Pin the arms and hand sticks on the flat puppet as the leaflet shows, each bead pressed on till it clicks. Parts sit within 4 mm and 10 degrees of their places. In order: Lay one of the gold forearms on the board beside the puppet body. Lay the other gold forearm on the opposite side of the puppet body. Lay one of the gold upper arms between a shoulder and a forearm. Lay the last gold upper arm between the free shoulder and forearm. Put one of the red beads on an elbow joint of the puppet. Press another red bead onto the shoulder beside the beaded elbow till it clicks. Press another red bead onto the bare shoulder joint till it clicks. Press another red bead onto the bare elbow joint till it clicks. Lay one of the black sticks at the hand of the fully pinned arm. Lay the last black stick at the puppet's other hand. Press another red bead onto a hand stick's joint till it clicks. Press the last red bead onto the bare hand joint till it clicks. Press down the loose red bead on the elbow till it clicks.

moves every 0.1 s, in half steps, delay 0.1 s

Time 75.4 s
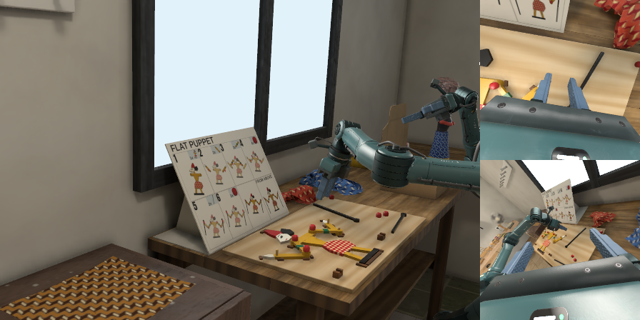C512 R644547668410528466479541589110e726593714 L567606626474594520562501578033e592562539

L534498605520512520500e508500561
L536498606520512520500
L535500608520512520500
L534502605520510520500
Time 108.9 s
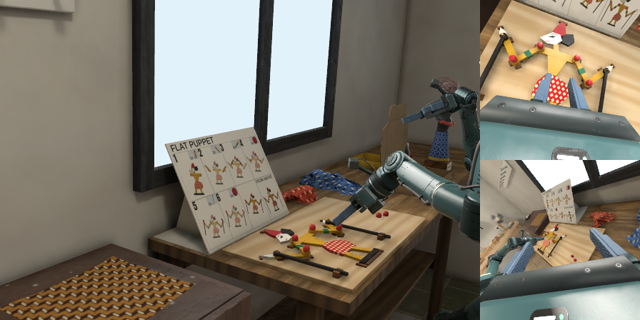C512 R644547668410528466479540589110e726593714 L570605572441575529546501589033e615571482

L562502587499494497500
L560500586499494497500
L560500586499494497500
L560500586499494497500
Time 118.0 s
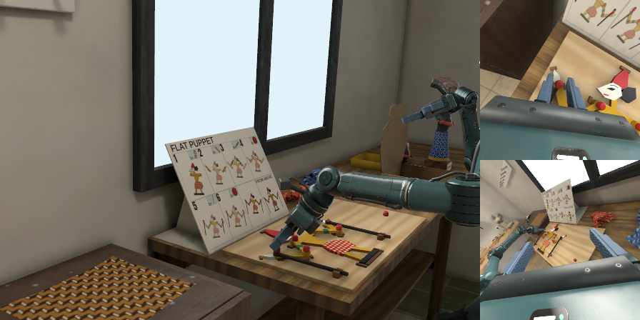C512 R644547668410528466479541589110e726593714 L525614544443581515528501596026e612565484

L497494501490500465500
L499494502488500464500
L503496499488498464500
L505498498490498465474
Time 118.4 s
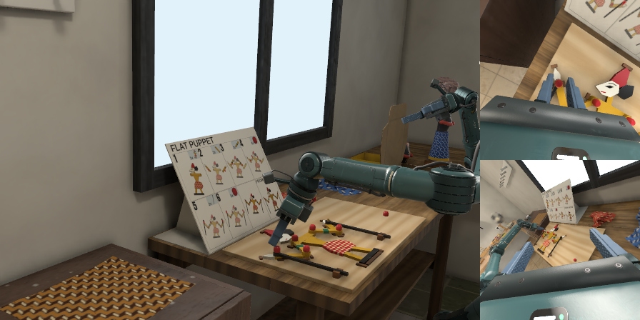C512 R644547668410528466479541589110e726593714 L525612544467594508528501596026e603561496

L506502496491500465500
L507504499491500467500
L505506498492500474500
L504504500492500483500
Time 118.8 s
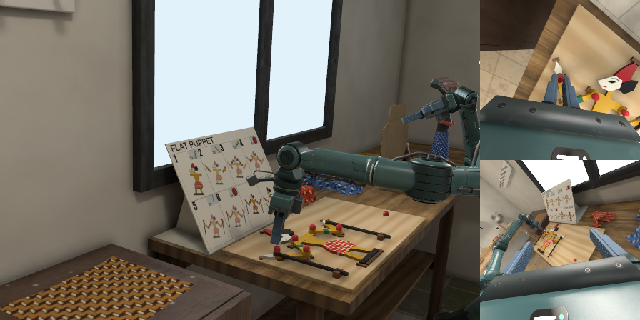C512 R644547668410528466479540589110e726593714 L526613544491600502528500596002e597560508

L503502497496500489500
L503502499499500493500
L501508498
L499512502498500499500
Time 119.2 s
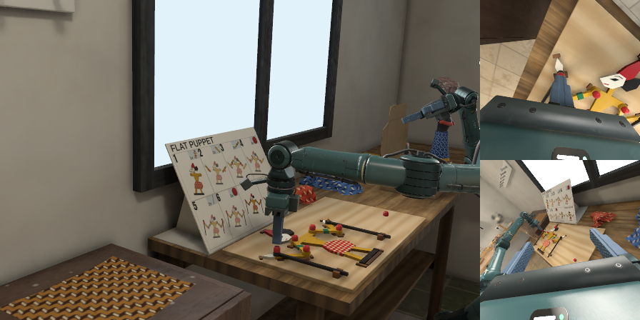C512 R644547668410528466479540589110e726593714 L527613543499600500528500596000e596561511

L500512500
L500510500
hold
hold
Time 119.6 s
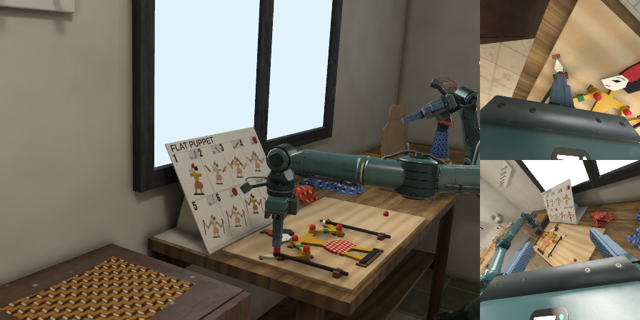C512 R644547668410528466479541589110e726593714 L527615543499600499528501596000e596561512

hold
L500512500
L498516499
L499522497
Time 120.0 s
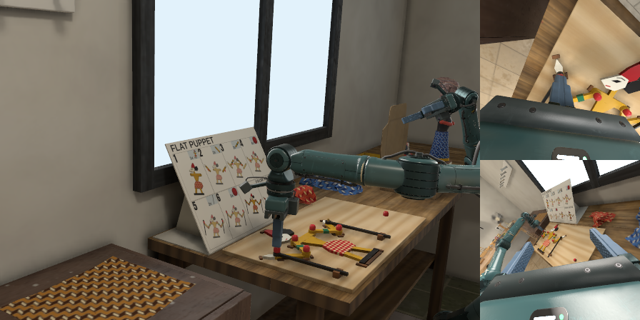C512 R644547668410528466479541589110e726593714 L527615544499600500528501596000e596561512

L499526497
L499530497
L499532497
hold
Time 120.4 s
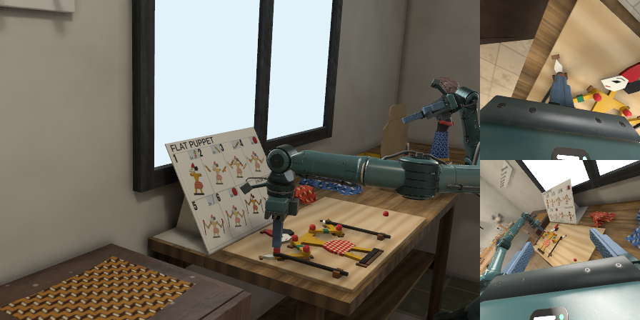C512 R644547668410528466479540589110e726593714 L527615544498600500528501596000e596562512

hold
hold
L500514496
L501496498
L506476505
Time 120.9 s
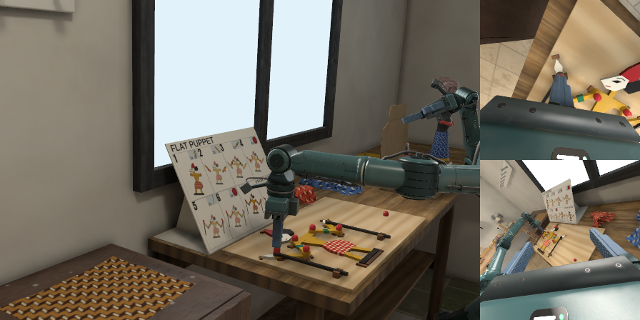C512 R644547668410528466479541589110e726594714 L527615544499600499528501596000e596562512

L517458516501500503533
L537458539503504508500e514474469
L560472558504506511500
L574484570505508513500
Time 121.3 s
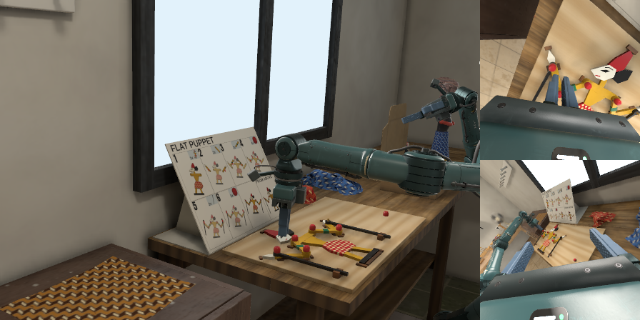C512 R644547668410528466479541589110e726593714 L535608551494600501530501595017e598557506

L577490576506508516500
L578496579508510517500
L578498579508510517500
L579498577508510517500
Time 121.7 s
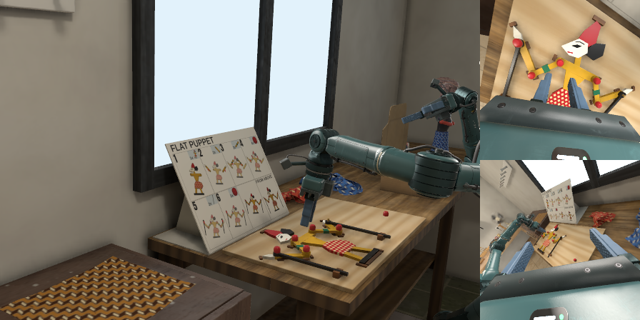C512 R644547668410528466479540589110e726593714 L551606567482598506536501593033e601557501

L579498577508510517500e498492504
L579500577509510515500e494490513
L580500580509510515500e489492524
L577500578509508515500e485492537
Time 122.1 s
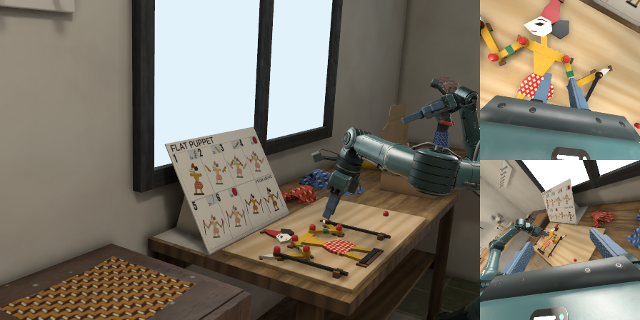C512 R644547668410528466479540589110e726594714 L567606584471595513543501591033e600555503

L578498579509510515500e483490543
L579498577509510515500e481488551
L579498577509510515500e480488563
L577500576509508515500e480492574
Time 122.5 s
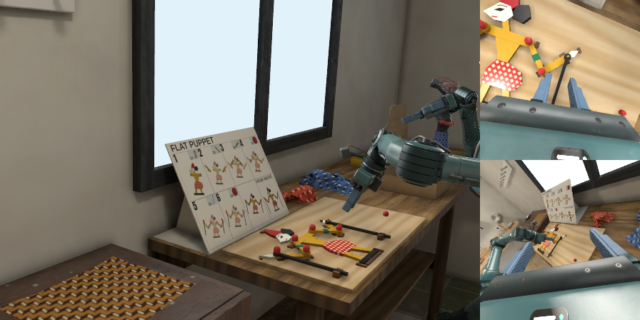C512 R644547668410528466479540589110e726593714 L582606599462590520548500588033e597553511

L577500576510510516500e484492585
L578500579510510516500e487490593
L578498579510510516500e493490602
L578500579510510516500e500492607
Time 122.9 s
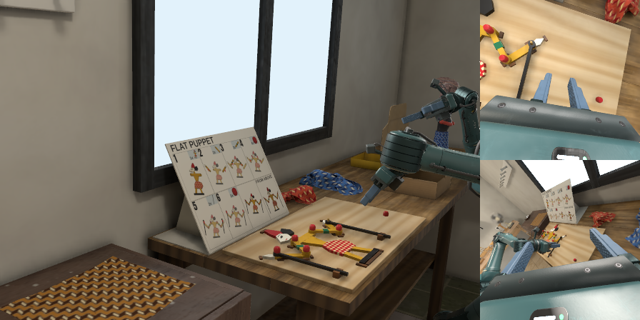C512 R644547668410528466479540589110e726593714 L601606618453583530555501584033e593551534

L577504576511510514500e509496612
L575516573511510514500
L567524565509508513500
L548532545508506510500
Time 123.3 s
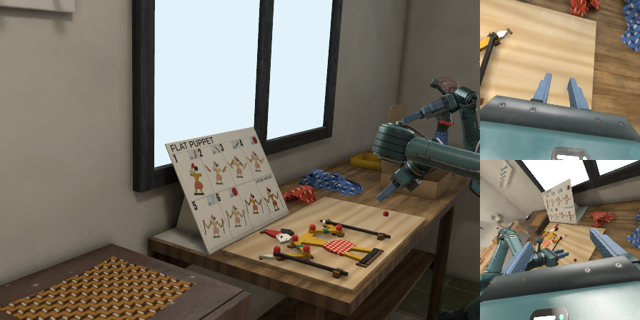C512 R644547668410528466479540589110e726593714 L616608633447575539560501580033e596552558

L526534525506504505500
L510524511504502502500
hold
L500502500
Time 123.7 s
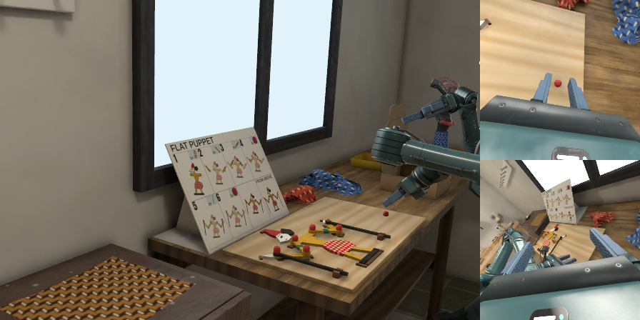C512 R644547668410528466479540589110e726593714 L620613637445572543561500579033e597555563

hold
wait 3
L497512503
L493526506499500502500
L493532506
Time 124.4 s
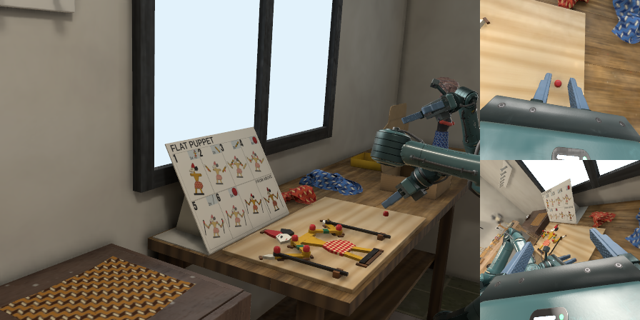C512 R644547668410528466479541589110e726593714 L619615637445572542561500579033e597556563

L497526503
L499520502e502506505
L499514502
hold
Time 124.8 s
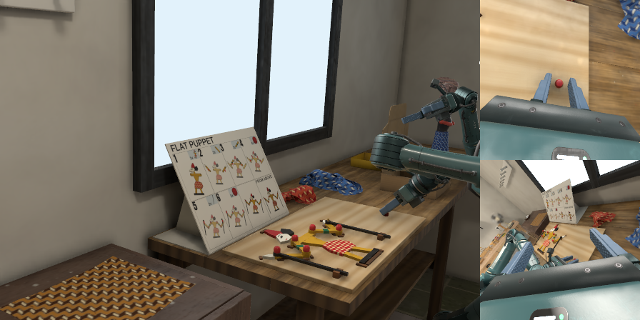C512 R644547668410528466479541589110e726593714 L619620638445572542561501579033e597559565

hold
L500500500502500501467
hold
hold
hold
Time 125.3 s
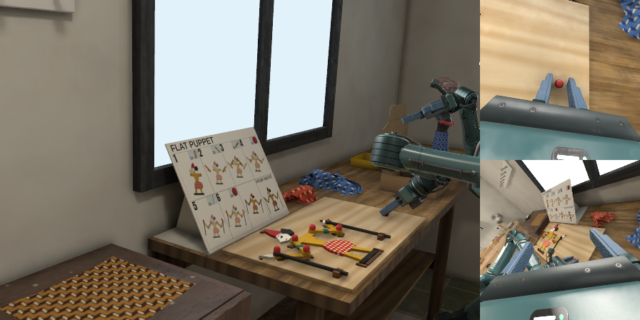C512 R644547668410528466479540589110e726593714 L619621638445571543561500579024e597559565

hold
hold
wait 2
L497476497
L490452493
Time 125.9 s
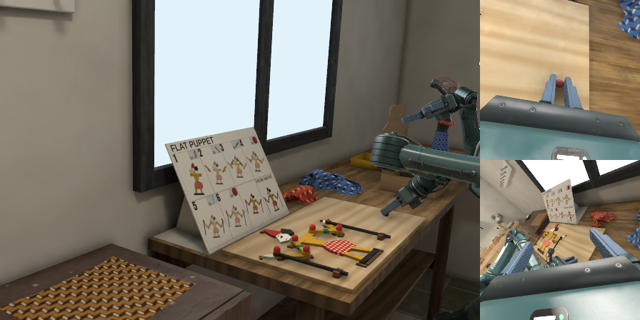C512 R644547668410528466479541589110e726593714 L619620638445571543561500579016e597558564

L468442479
L447446463
L424460448e482470398
L414478442
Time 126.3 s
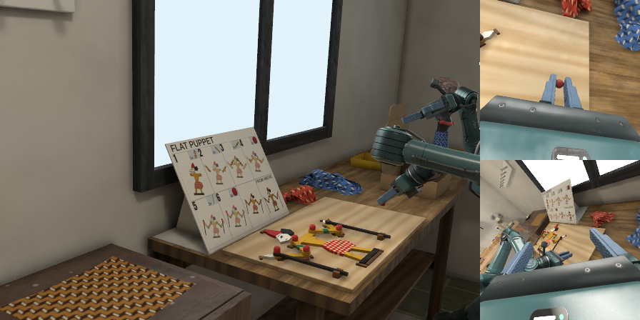C512 R644547668410528466479541589110e726593714 L610609632445571543562500579016e594551549

L411490440498498499500
L411498440
L407500438e508508394
L408504437500498500500e515506399
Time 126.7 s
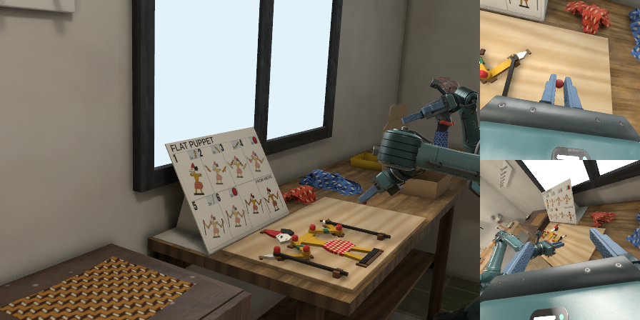C512 R644547668410528466479541589110e726594714 L594607621445572542561501579016e593551531

L414510442e517512413
L423518448e517518429
L441526460e512520453
L465530475e506518472
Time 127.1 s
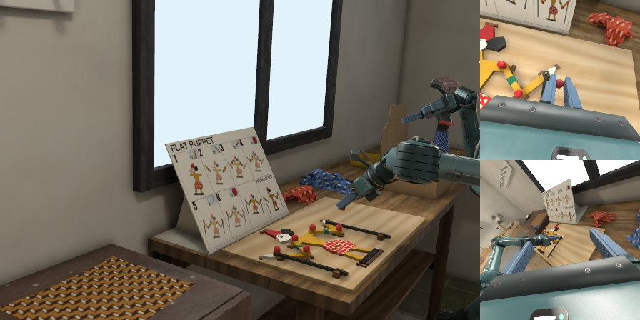C512 R644547668410528466479541589110e726593714 L574609607444572541560501580016e597555510

L484520491e501512492
Le500506496
L500500500
hold
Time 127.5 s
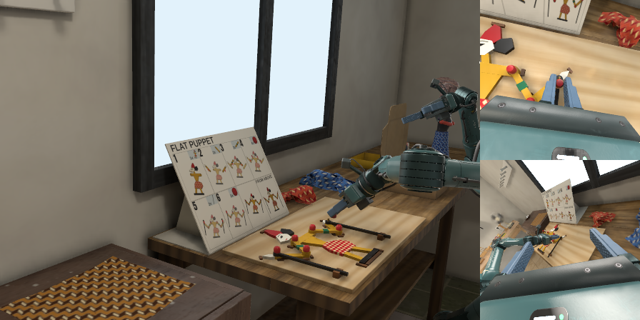C512 R644547668410528466479541589110e726593714 L570613605444572541560501580016e597557509

hold
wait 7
L499498502
hold
hold
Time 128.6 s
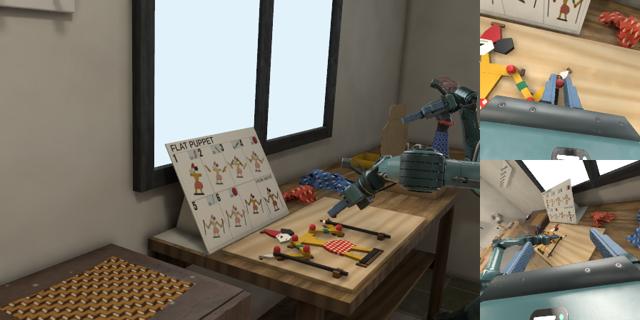C512 R644547668410528466479541589110e726593714 L571612605444572541560501580016e597557509

hold
L493502506
L484504510502500501500
L483506512
L487508509
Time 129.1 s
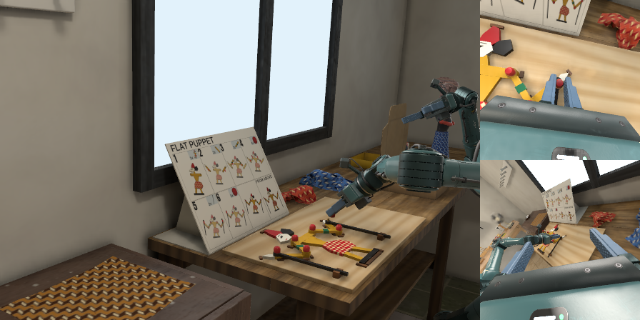C512 R644547668410528466479541589110e726593714 L568613607444572542560500580016e597557510

L493510506
L497510503
L500510500
L500510500
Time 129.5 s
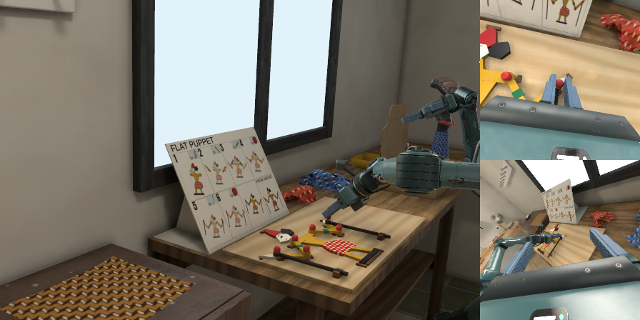C512 R644547668410528466479540589110e726593714 L567615608444571542560500580016e596558511

L500510500
L500510500500500500510
L500510500500500500509
Le500492504
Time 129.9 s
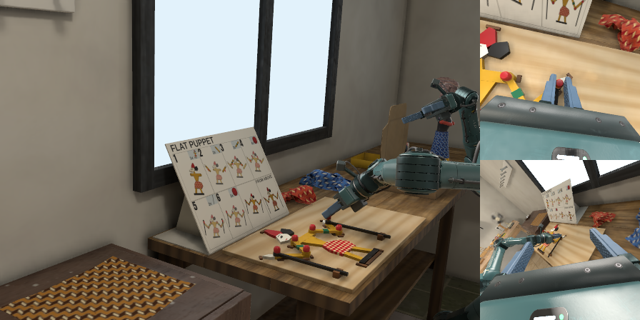C512 R644547668410528466479541589110e726594714 L567616608444571542560501580024e596559511

hold
L501496498498500499500
L501488498496500494500
L500480500493500490500
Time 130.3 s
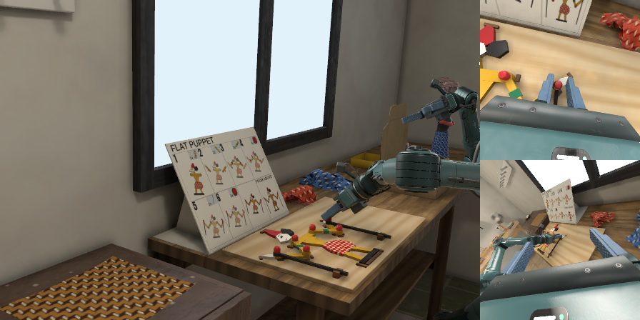C512 R644547668410528466479541589110e726593714 L567616608444571542560501580025e596558512

L497482501488498483500
L497490501480498476500
L497494501477500472500
L500494500478500470500
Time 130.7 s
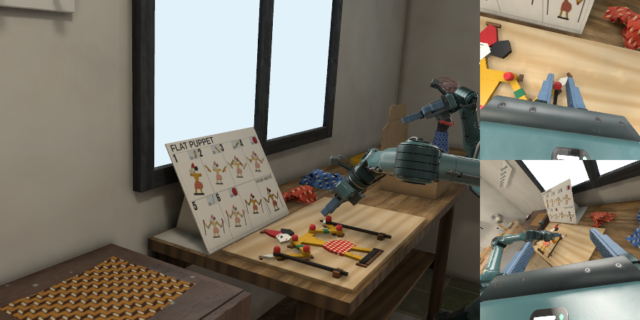C512 R644547668410528466479540589110e726593714 L567613608455583533560501580025e596552517

L500494500476500470500
L503496499476500470475
L505502498478500470500
L506504496478500470500
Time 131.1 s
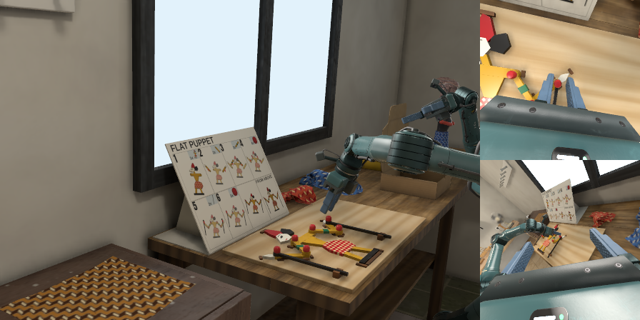C512 R644547668410528466479541589110e726593714 L567612608474595518560501580025e594550525

L506506496479500473500
L504504495480500476500
L503504497486500483500
L503502499491500487500
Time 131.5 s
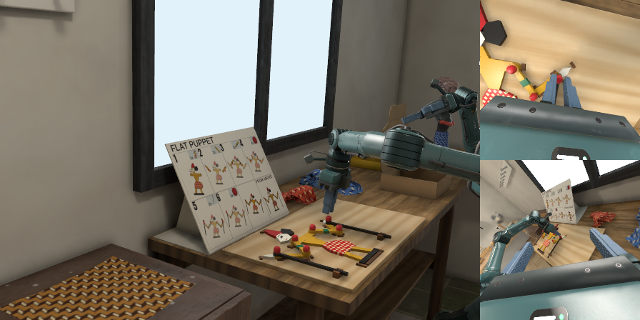C512 R644547668410528466479541589110e726593714 L568613607493600504560501580006e593551533

L503502499494500493500
L500502500495500496500
L501506498
L498512499
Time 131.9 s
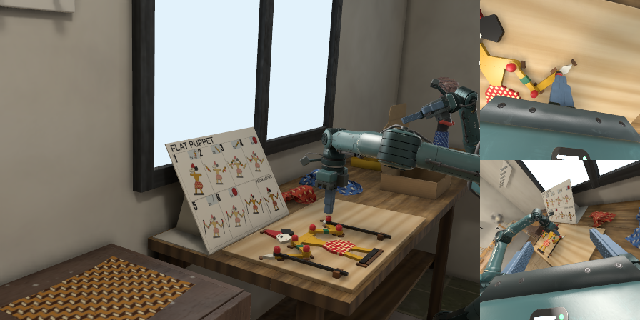C512 R644547668410528466479540589110e726593714 L569613607499600500560501580000e593551536

L498512499
L500510500
L500506500
hold
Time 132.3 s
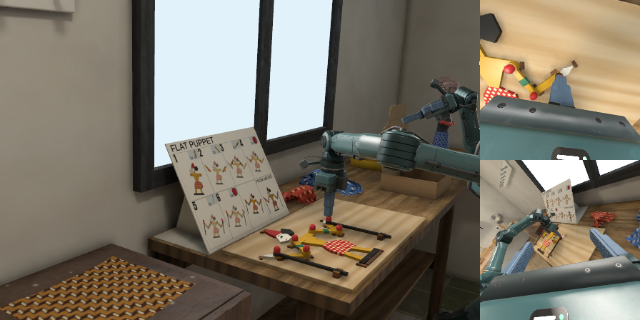C512 R644547668410528466479540589110e726593714 L569615607499600500560501580000e593552535

hold
hold
L501510498
L501516498
L501522498
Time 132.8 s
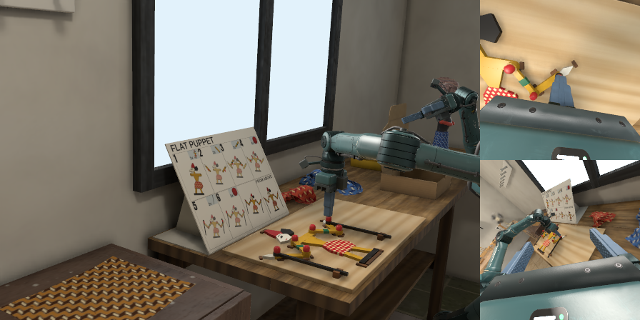C512 R644547668410528466479540589110e726593714 L569615607498600500560501580000e593552535

L500526500
L501530498
L501532498
hold
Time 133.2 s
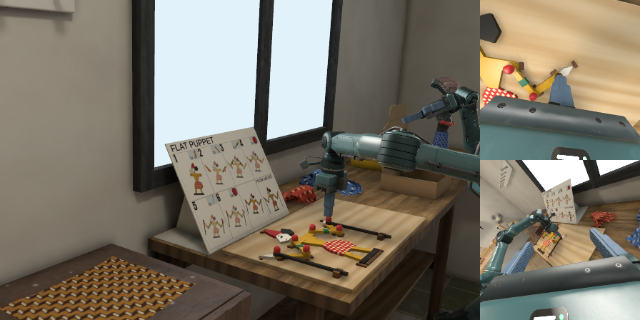C512 R644547667410528466479540589110e726593714 L569615607498600500560501580000e593552535

hold
L501532498499500497500
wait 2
L501514498
L501496498e502488501
L500476496
